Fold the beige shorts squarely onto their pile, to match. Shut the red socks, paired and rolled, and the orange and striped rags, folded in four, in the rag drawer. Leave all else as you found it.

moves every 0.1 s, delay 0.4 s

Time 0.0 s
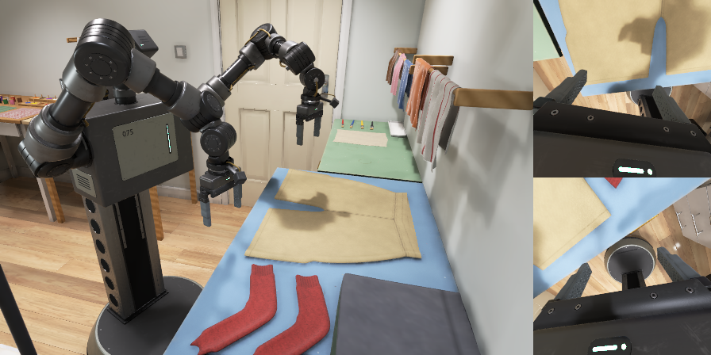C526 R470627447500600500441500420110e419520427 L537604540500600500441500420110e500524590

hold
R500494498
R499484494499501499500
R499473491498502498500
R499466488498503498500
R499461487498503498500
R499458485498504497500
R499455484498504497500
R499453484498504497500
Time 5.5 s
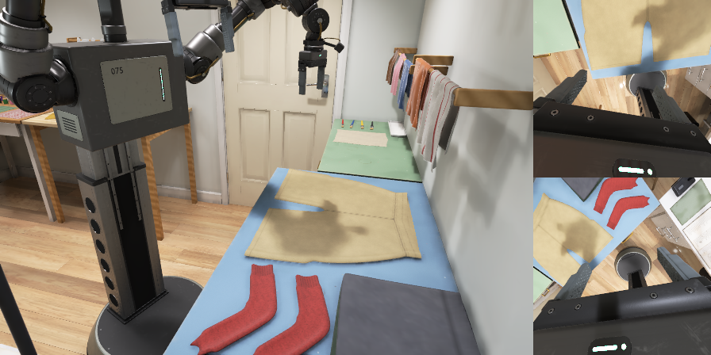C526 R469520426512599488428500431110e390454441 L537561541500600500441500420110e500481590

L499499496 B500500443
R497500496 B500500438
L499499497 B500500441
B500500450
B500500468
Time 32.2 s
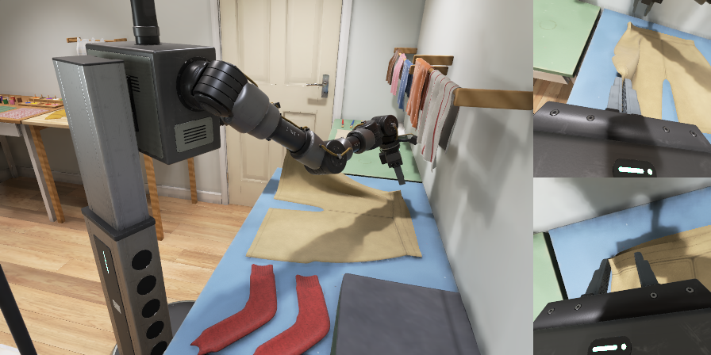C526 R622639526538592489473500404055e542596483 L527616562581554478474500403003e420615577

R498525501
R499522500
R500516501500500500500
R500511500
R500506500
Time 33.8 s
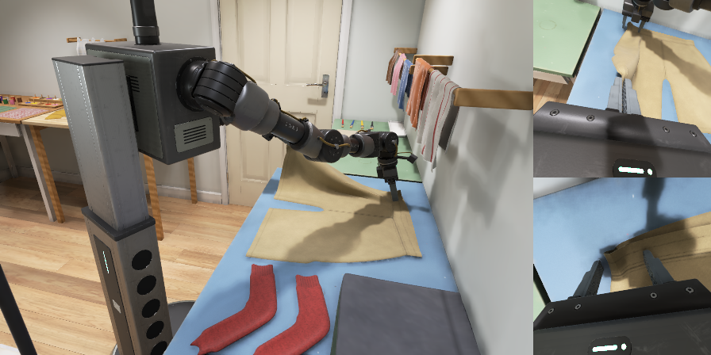C526 R620655529530595491473499404060e542591490 L527616562581554478474500404003e420615577

R499502497500500500493
R499502496
R499502497500500500493
R499502496
R499502497500500500493
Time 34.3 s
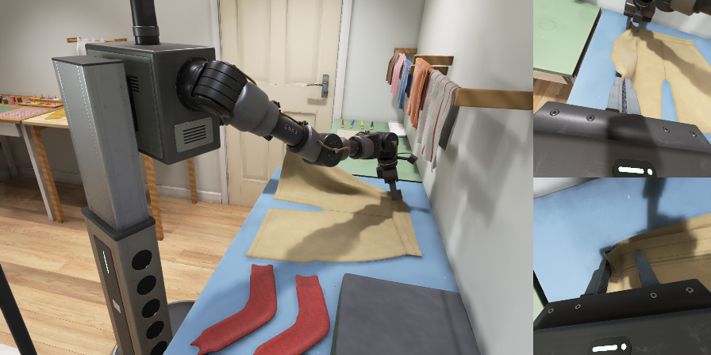C526 R620655528530595491474500404042e541594488 L527616562581554478474500404003e420615577

R499502496
R500502497501500500492
R499502496
R499502496500500500494
R499502496
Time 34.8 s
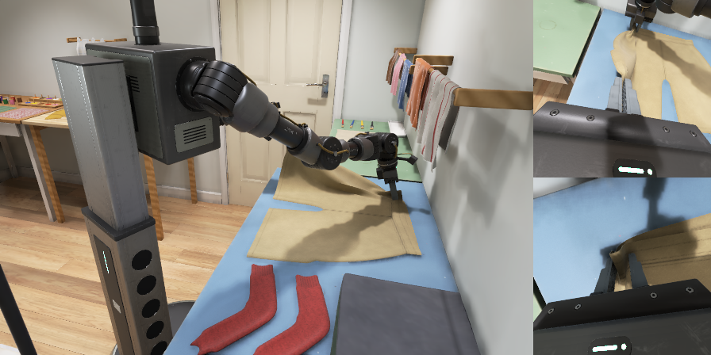C526 R620655526530595491474500404022e540596486 L527616562581554478474500404003e420615577

R500502496500500501495
R500502496500500501495
R499503496
hold
R500502497
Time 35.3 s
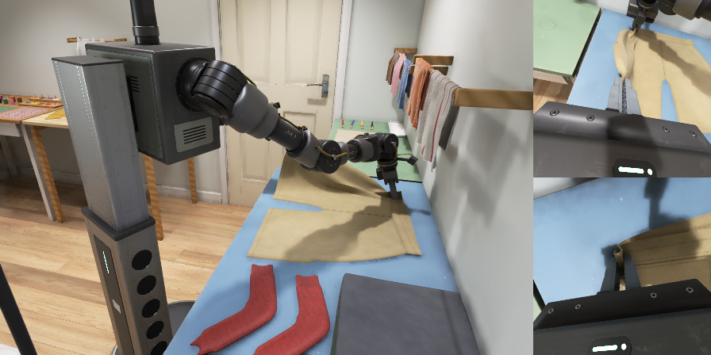C526 R619655525530595492474500404009e540598485 L527616562581554478474500404003e420615577

hold
hold
hold
hold
hold
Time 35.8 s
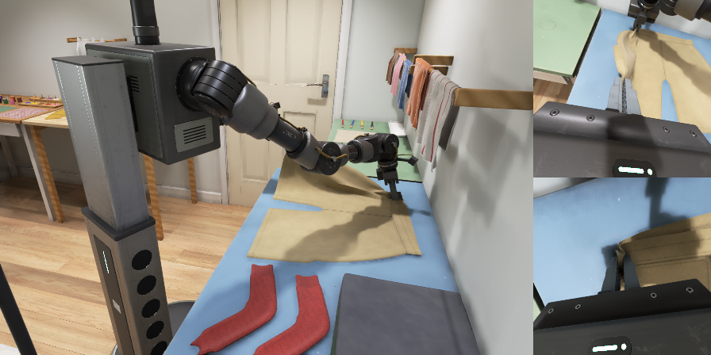C526 R619655524530595492474500403008e539598484 L527616562581554478474500404003e420615577

hold
R498496498499501498500 L500499499
R497490497499501496500 L501498499500500499500
R497483495498500495500 L501498498
R498479492498500494500 L500499498
R497477491498500493500 L500499496
R497478489498500493500 L500497495
R497478488498500493500 L500495493500500499500
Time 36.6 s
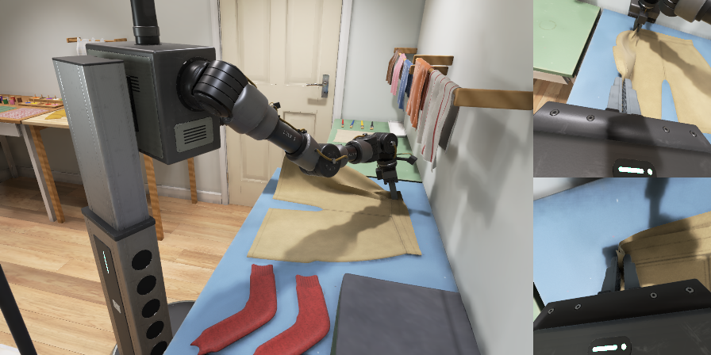C526 R618654524532594491473500404008e539601482 L527616562582553478474500404003e420615577

R497479486498500493500 L499492492499500498500
R496480486498500494500 L498489488499500498500
R496481486498500494500 L497486485499500498500
R496483486498501495500 L496483481499500497500
R496484486498500495500 L495481477499501496500
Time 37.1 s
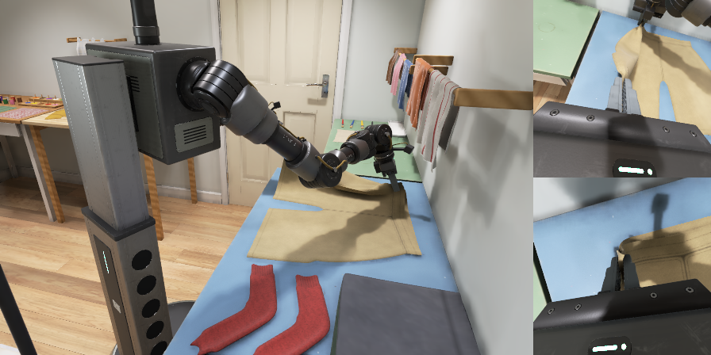C526 R617643519543590489473500404008e538605473 L528615560582553478474500404003e420615576

R496485486498500495500 L493478474499501496500
R496486485499500496500 L492477472499500497500
R496486485499500496500 L492477471499500497500e507495501
R496487484499500497500 L492478470499500497500e507493506
R496488483499500497500 L491479469499500497500e508489511
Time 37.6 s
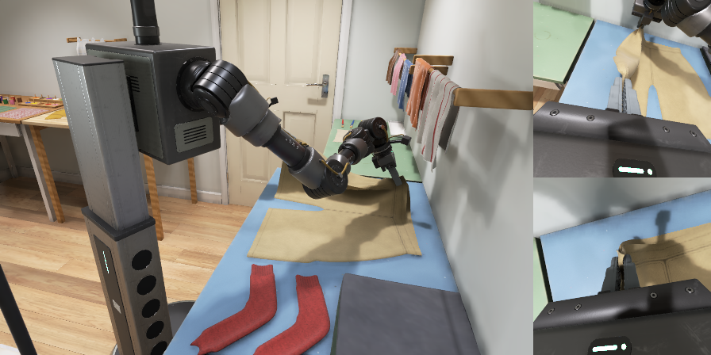C526 R615634512551585486473500404008e540607462 L526607552584548477474500404003e422616573

R495488483499500497500 L490480467499500497500e511488509
R495489481 L489480465e516483511
R495490481499501498500 L489481462500501498500e521476513
R495491481 L489482461e525468516
R495493482500500499500 L490486462500501499500e528463515
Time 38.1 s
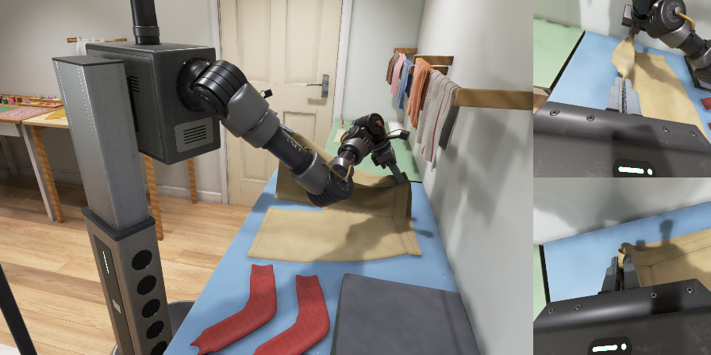C526 R613627505557581485474500404008e542607452 L522596537587544476474500403003e425614573

R495495482501500499500 L489491462500500499500e531460510
R495499482502500499500 L489498462501500499500e532459504
R496501482503500499500 L490504464503500500500e534458498
R496503484504500499500 L491507469503501500500e530459494
R497503490 L494506481e519473494
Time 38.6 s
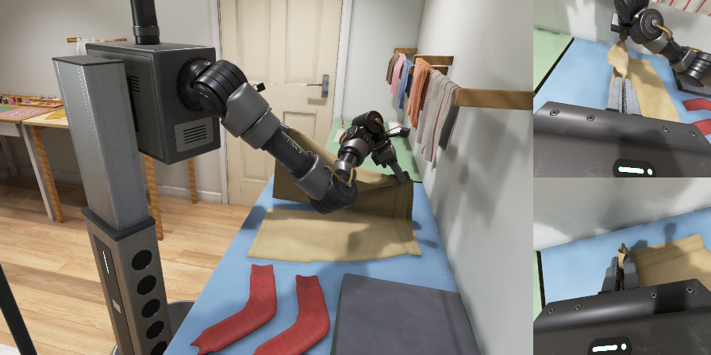C526 R611622495559579484473500404008e542606442 L517588519588541476473500404003e436601579

R499501496501500500500 L497503493501500500500e508488497
Le502497499
hold
hold
hold
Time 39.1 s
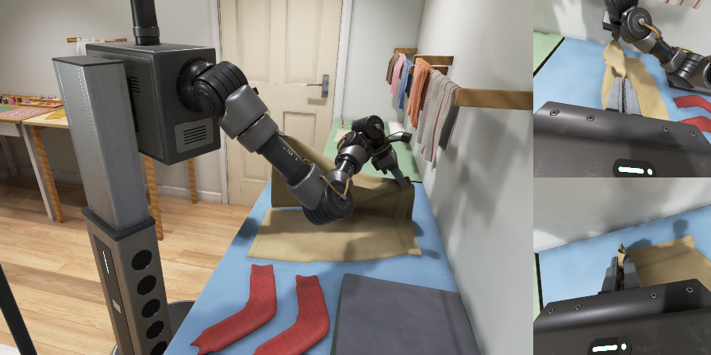C526 R608623487560579488474506404008e538610435 L512589503588541477473504404003e450583579

hold
hold
hold
hold
hold
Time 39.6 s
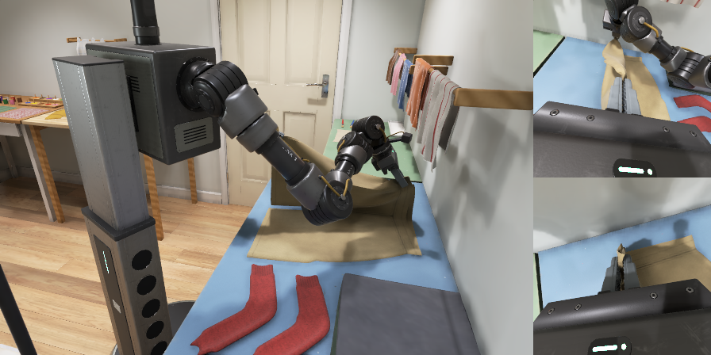C526 R609623487560579488474505404008e537610435 L512589503588541477473504404003e451582578

hold
hold
hold
hold
hold
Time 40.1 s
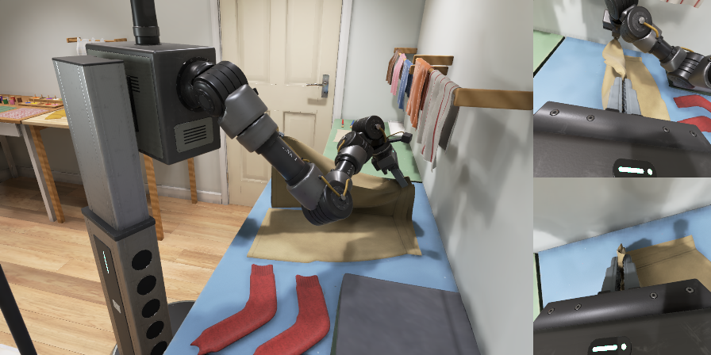C526 R609623487560579488474505404008e537610435 L512589503588541477473504404003e451582578

hold
hold
hold
hold
hold
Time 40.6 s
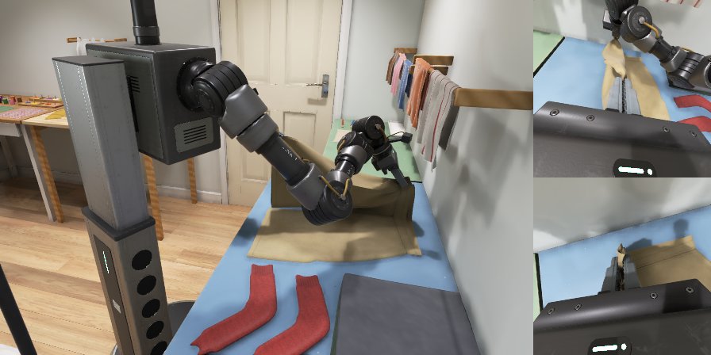C526 R609623487560579488474505404008e537610435 L512589503588541477473504404003e451582578

hold
hold
hold
hold
hold
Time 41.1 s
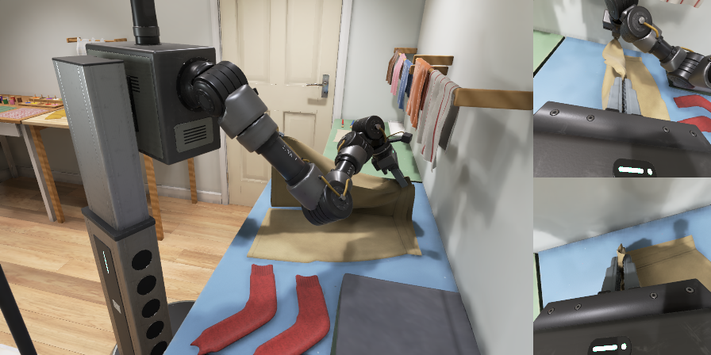C526 R609623487560579488474505404008e537610435 L512589503588541477473504404003e451582578

L500500500
R500500503 L500500501 B500500499
R500500505 L500500503 B499500496
R501500507 L500500504500499500500 B498500493
R501499508500499500500 L500500505 B497500490
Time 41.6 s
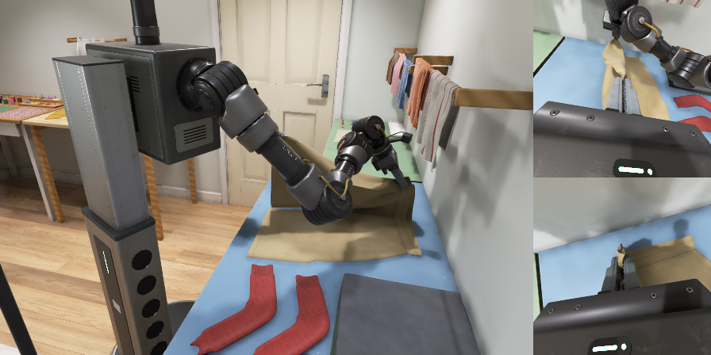C526 R609623487560579488474505404008e537610435 L512589503588541477473504404003e451582578

R502499511 L501499506500499500500 B496500488
R502499515501498500500 L502499509500498500500 B495500486
R503500520501497500500 L502499513500497500500 B495500483
R503500524500497499500 L501499515500497500500 B495500481
R504500526500497499500 L501500516500497500500 B494500480
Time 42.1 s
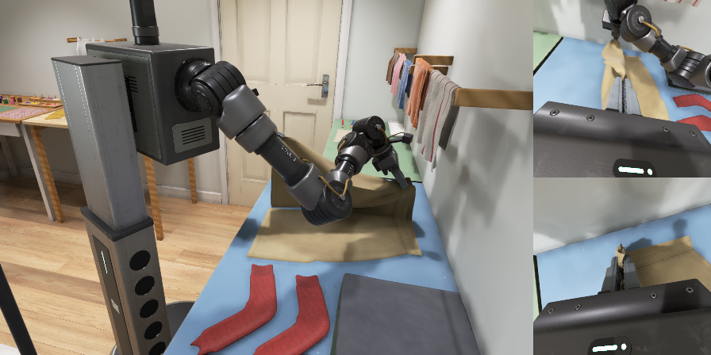C526 R609623485560579487472505404008e537610435 L512589501588541476472504404003e451582578

R504499530500496500500 L502500518500496500500e497493513 B493500479
R503499533500496500500 L502500519500496500500e498485516 B493500478
R504499535500496500500 L501499521500496500500e500477519 B493500477
R504500536500495500500 L501500522500496500500e499475519 B493500476
R505499538501495500500 L502500522500495500500e500473518 B493500476
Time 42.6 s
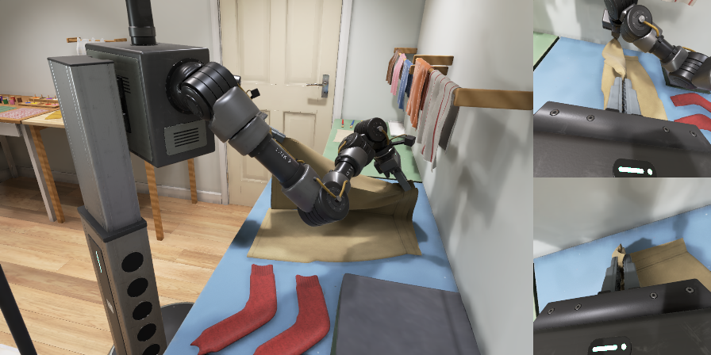C526 R609623481560579486470506405008e534609432 L513589499587541474470504405003e454581577

R504499538501495499500 L502500521500495500500e501472516 B493500477
R503499539500495499500 L501499522500495500500e501472515 B493500477
R503499538500495500500 L500500522500495500500e501473513 B493500479
R503499537500495500500 L501500522500495500500e501474511 B494500480
R503500535500495500500 L500500521500496500500e500475510 B495500482
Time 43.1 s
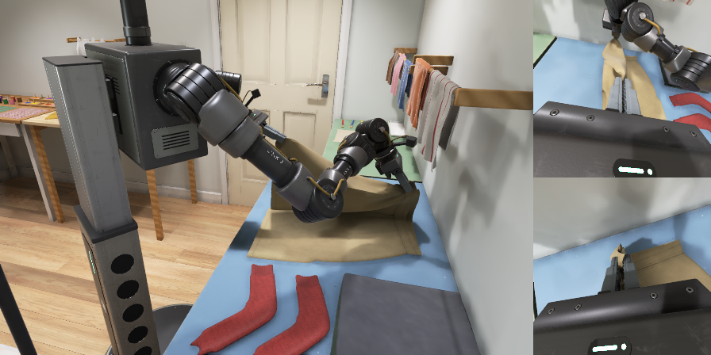C526 R609623479559579485469506405008e530606432 L514589498587541474469504405003e461569579

R503500533500496500500 L500500520500496500500e500476508 B495500484
R502499531500496500500 L501499518501496500500e502477504 B496500487
R501499527500496499500 L500499515501496500500e504479499 B497500489
R500500522 L499500512500497500500e502482499 B497500491
R500500518501498500500 L499500510500497500500 B498500494
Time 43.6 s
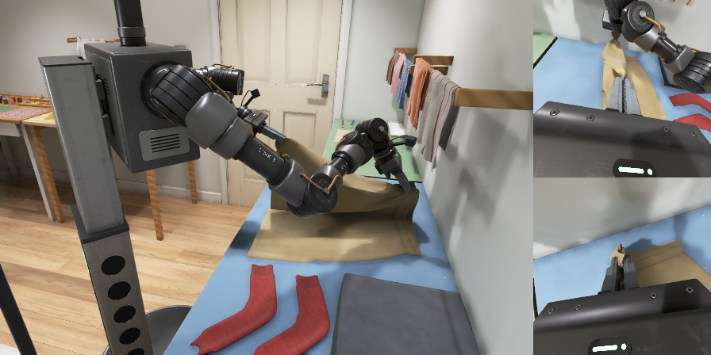C526 R609623480560579486470505405008e527604434 L513589499587541474470504405003e466559579

R500499514501498500500 L499500509
R500499512500498500500 L499499507500498500500
R499501510 L499501506
R499499507500499500500 L499500503
R499499503 L499500502
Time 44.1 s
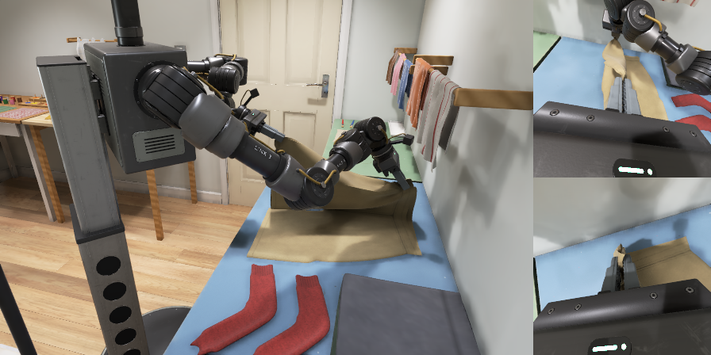C526 R609623485560579487472506404008e525601438 L513589501588541476472504404003e470547575

hold
hold
hold
hold
hold
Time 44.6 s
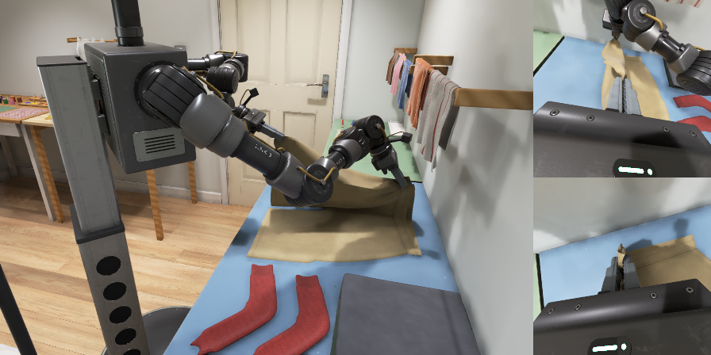C526 R609623488560579488473506404008e525600440 L512589503588541477473504404003e470545575

hold
hold
hold
hold
hold
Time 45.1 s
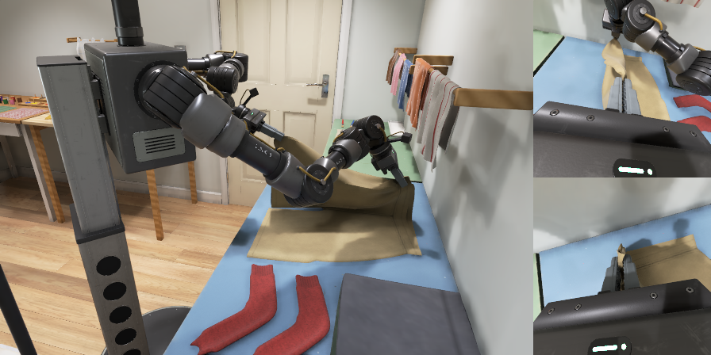C526 R609623488560579488473506404008e525600440 L512589503588541477473504404003e470545576

hold
hold
hold
R499502495 L498503492502502496500e506498488
R498503490499501499500 L497506484504504492500e508509482
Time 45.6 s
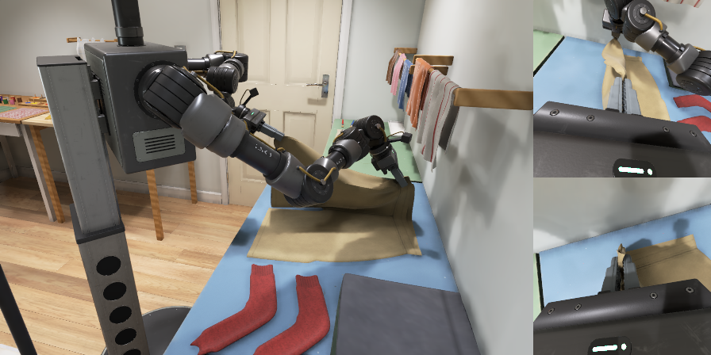C526 R609623488560579488473506404008e525600440 L512589503588541477473504404003e470545576

R498504489 L495507479504505491500e496545498
R498503492 L496505485504503492500e483565513
R498502496 L496504494504501493500e490540507
R498501497 L495502494504502492500e505500488
R498502493 L493504487505503490500e514483475
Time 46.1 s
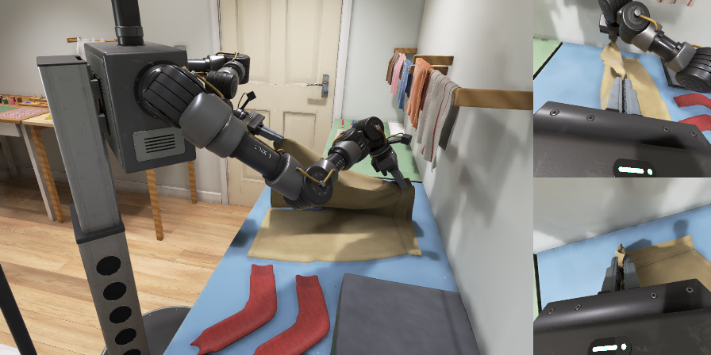C526 R608623486561578487473505404008e525601438 L511591499590536475470509405003e472546572

R498504489 L495508481506502491500e512488475
R499504490 L496509482504501493500e509495478
R498505494 L495509486502501496500e507497481
R497504496 L494509488500501498500e506499483
R497502495 L496507489
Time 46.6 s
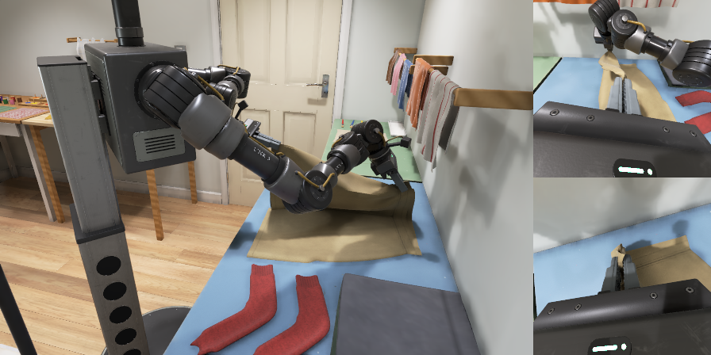C526 R607625482561578487473505404008e524603434 L509594492593524474469522408003e472557567

L498504492
hold
hold
R500500501 L499500501
hold
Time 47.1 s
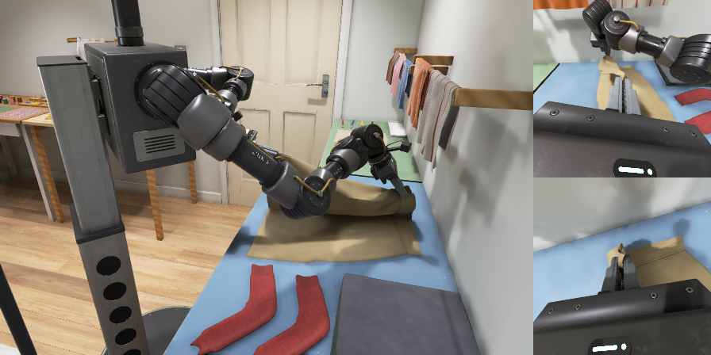C526 R606627479561578487473505404008e523605432 L507598486594521474469524408003e474557561

R500500501 L499500500
R501500503 L500500501 B499500498
R501499505500499500500 L501500504500499500500 B498500495
R502499507 L502499505 B497500491
R502499509500499500500 L502499506 B497500488
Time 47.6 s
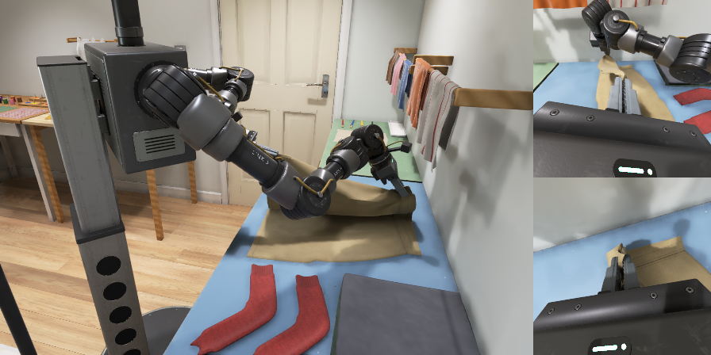C526 R606627479561578487473505404008e523605432 L507598486594521474469524408003e474558560

R503500513500498500500 L503499507500499500500 B496500486
R504500518 L504500510500498500500 B495500484
R505500523500497500500 L504500513500497500500 B494500482
R505499527500497500500 L504499516500496499500 B493500480
R505499529500496500500 L504499517500496500500 B492500478
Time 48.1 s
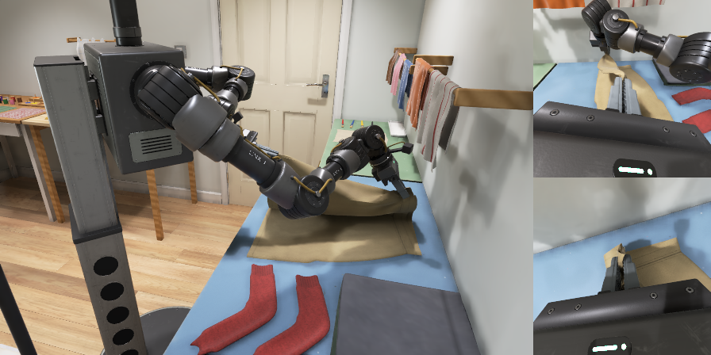C526 R607627476560579486471505404008e521604431 L508598484593521472467524409003e476557559

R506499532501496500500 L505499518500496500500 B492500477
R506499533501496499500 L504500519500496500500 B493500477
R506499537500495500500 L505500521500495499500 B493500477
R506499539500495500500 L505500522500495500500 B492500477
R506499539500495500500 L504500522500495500500 B492500478
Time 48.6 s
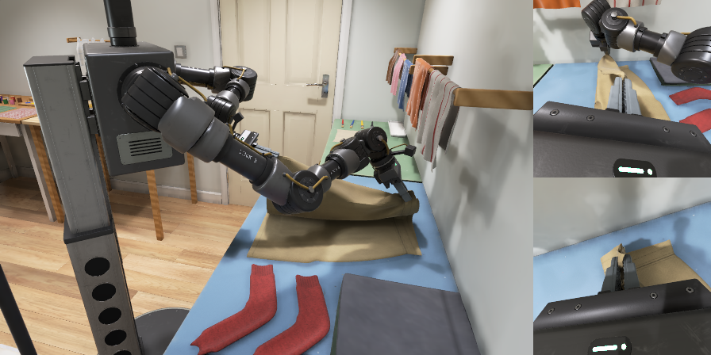C526 R607627472560579485469505405008e516599431 L508598482593522470465524409003e478557557

R505499537500495499500 L503500521500496500500 B493500479
R505499536500495499500 L503500521500496499500 B493500480
R505500534500496500500 L504499520500496500500 B494500481
R504499533500496500500 L503500518500495500500 B495500484
R503499531500496500500 L502500517500496500500 B496500486
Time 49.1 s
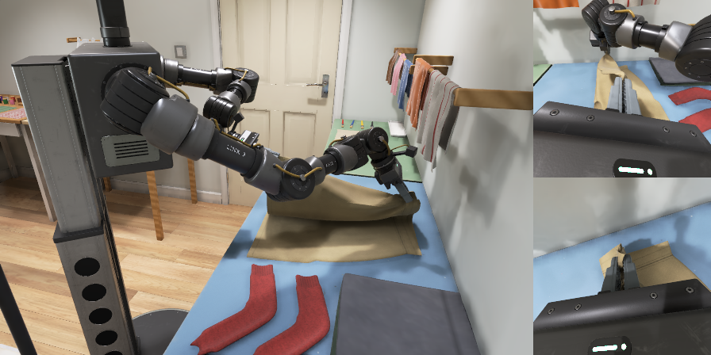C526 R607627471560579485469505405008e512592434 L508598481593522470465524409003e479559558

R502499529500496500500 L501500516500496499500 B496500489
R502499524501497500500 L500499513 B497500492
R500499519501497500500 L500500510500497500500 B498500495
R500500515 L499500508
R500500512500498500500 L499500507500498500500
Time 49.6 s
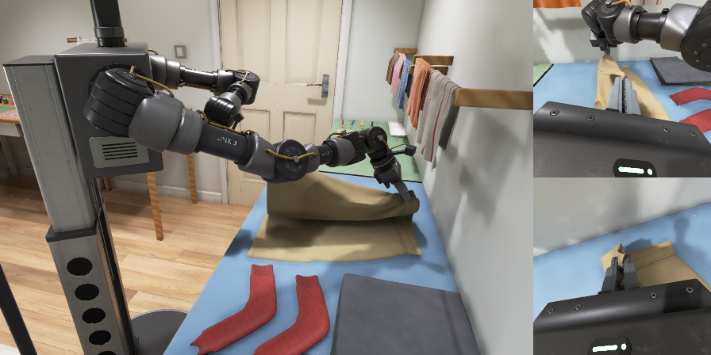C526 R607627473560579485470505405008e509584439 L508598483593522471466524409003e479560559

R500500509 L499499505
R499500506 L499499503
hold
hold
L500500500
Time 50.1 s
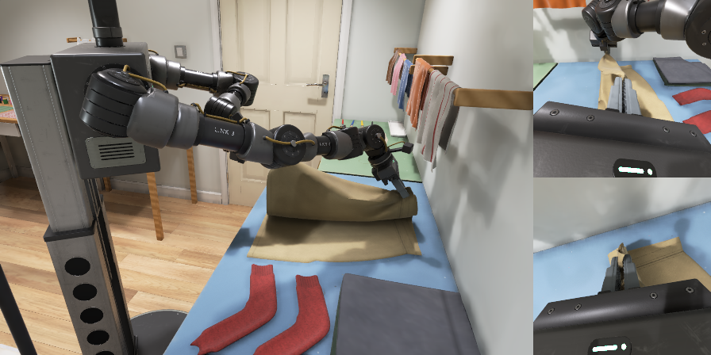C526 R607627479560579487473505404008e507576446 L507598486594521473469524408003e478563563

hold
hold
hold
hold
hold
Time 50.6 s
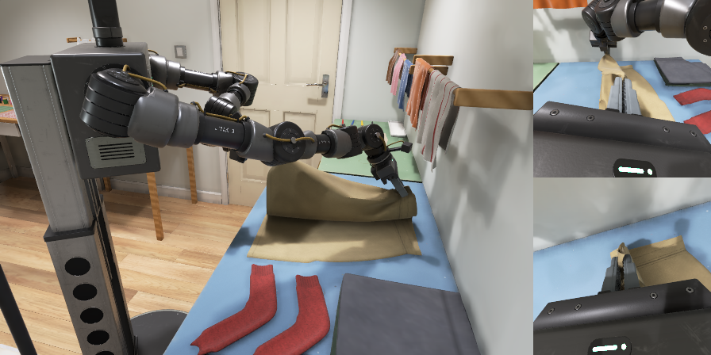C526 R607627480560579487473505404008e507575447 L507598486594521474469524408003e478563563

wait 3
Le503491498
Le507475493
Le510464489
Le510458485
Le509457481
Le507458478
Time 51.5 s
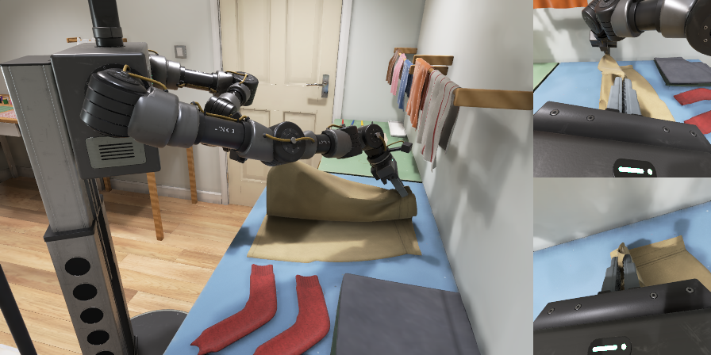C526 R606627480560579487473505404008e507575447 L507598486594521474469524408003e479559562

R499500499501500500500 L499501498e505468477
R499502496504500500500 L497505491502500502500e503491487
R498505492506500500500 L496511484503499504500
R498507489508500500500 L495515479504499504500
R498508488510499501500 L494518477504499504500
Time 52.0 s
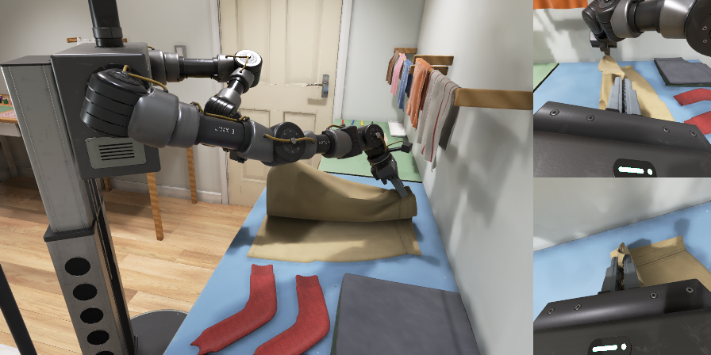C526 R606627480560579487473505404008e507576446 L507598486594521473469524408003e483539552

R498509487511499501500 L492520475505499505500
R497510485512499501500 L492522474506499505500
R497511486513499501500 L492524474506499505500
R497512486513499501500 L492526474506498505500
R498513486513499500500 L492528474506497506500
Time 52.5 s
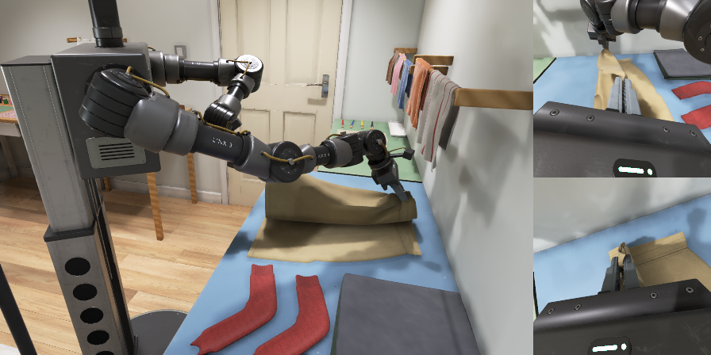C526 R606630476560580496473515405008e506586439 L506603479593527476469527409003e483550551

R497514486513498500500 L492529474506497506500
R497514486513498501500 L492530475506497505500
R497515487514498501500 L493532476506497505500
R498516488514498500500 L494533478506496505500
R498517489513498500500 L494534480506496505500
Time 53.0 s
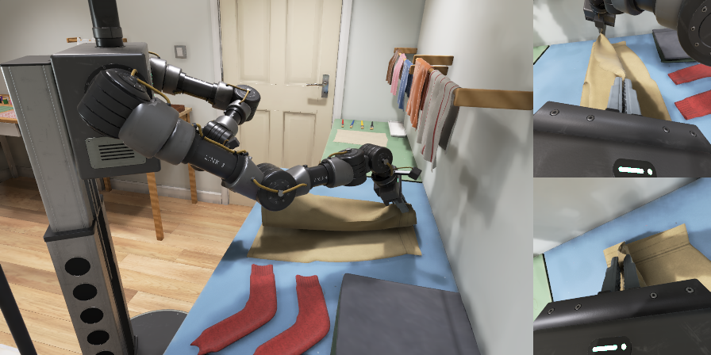C526 R604636468558580516475537411007e500599430 L502617464590540484469534411003e477579542

R498517490512498500500 L494534482506496504500
R498516491511497500500 L495533484506496504500
R499515492511497500500 L496532486505496504500
R499514493510498500500 L496531489505496504500
R499514495509498501500 L497529491504496503500
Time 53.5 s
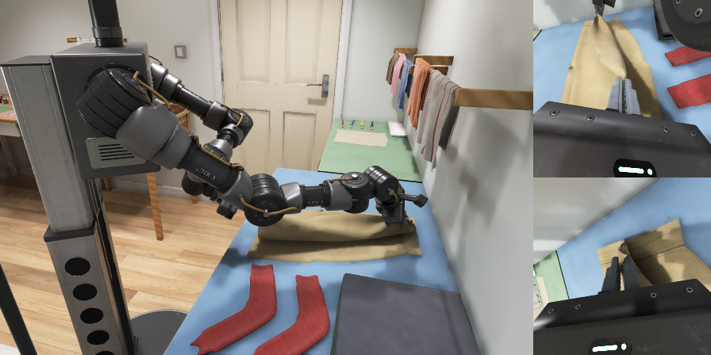C526 R603643463557575535477555419007e497604427 L499632454588548494472540413003e472591531

R499512496507498500500 L497523494503497503500
R500506498504499500500 L498513497502499502500
L499505499501500501500
hold
hold
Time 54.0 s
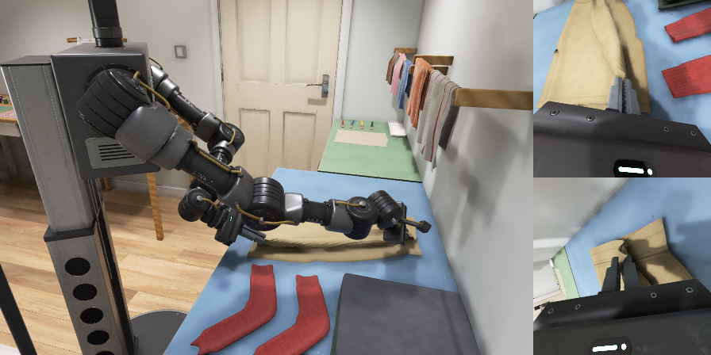C526 R603651459554567551480569430007e498603422 L497649447584553505476546415003e464600517

hold
R499500499499500501504 L500500499498500501510
R499500498497500501507 L499499499496500501511
R499499497496500501500 L499499498495500501500
R499499497496500501508 L499498498495500501511
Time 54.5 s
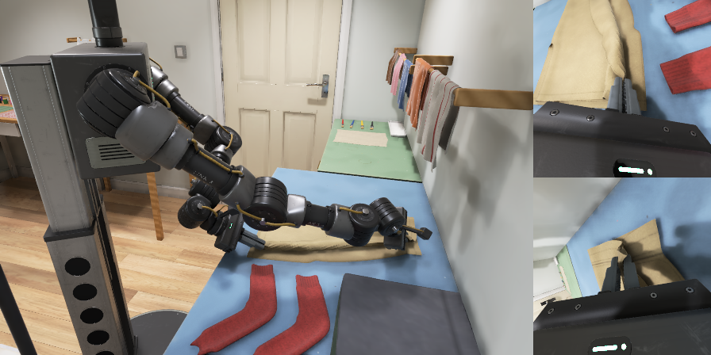C526 R603652458554566553481571432007e499603422 L497651447584554506476547415003e463600516

R498499495496500501500 L499498497495500502500
R498500493496500501500 L498497496495500502504
R498499492495500501500 L497497494493500503500
R497498490494500502503 L496497492491499504503
R496498487494500502500 L495497490489499505500
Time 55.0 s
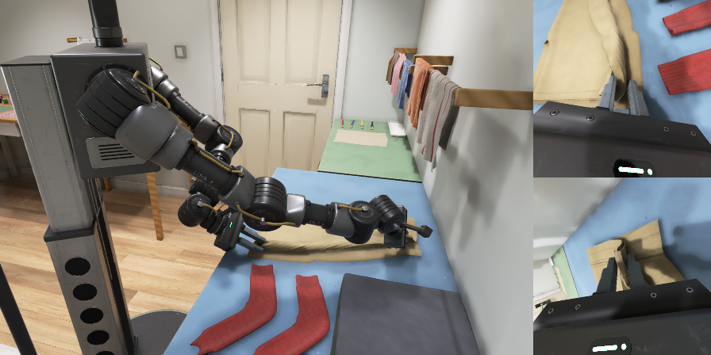C526 R602652457553569549480567428018e498604422 L497651446583556503475541412020e464600518

R496498484494500502500 L494495489489500505503
R495498481494500502500 L494494490489500504500
R494497480494500502503 L494493493490500504500
R494496479494500502500 L494491497492500504500
R494494480493500502504 L494488501494500503505
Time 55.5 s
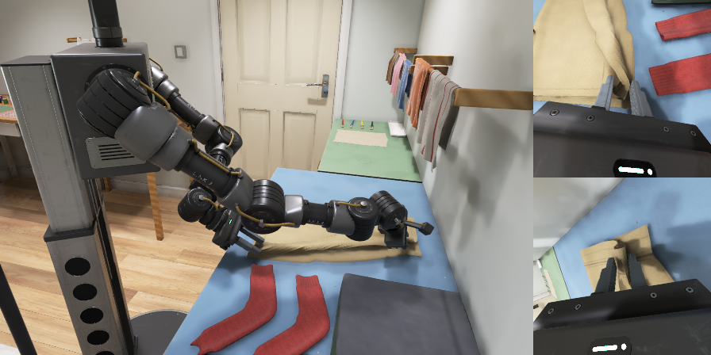C526 R601652453551574544478560423021e497605421 L495650443580560496474528408027e463601520

R491490480491500501500 L494484505495500502500
R486485480489501501505 L494482509495500502500
R478477480488501501500 L493478511495500503500
R472468480487501502507 L492475514495500503505
R467462481487501502500 L491473517496499502500
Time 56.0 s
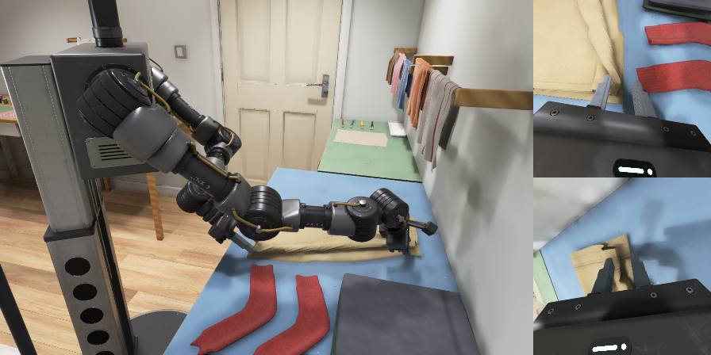C526 R598649442549580534476550417028e495608417 L492645440575565486473511404035e462604525

R467461482488501501500 L492474519496499502500
R478474488492501501500 L496483513
R491489495 L499493506
hold
hold
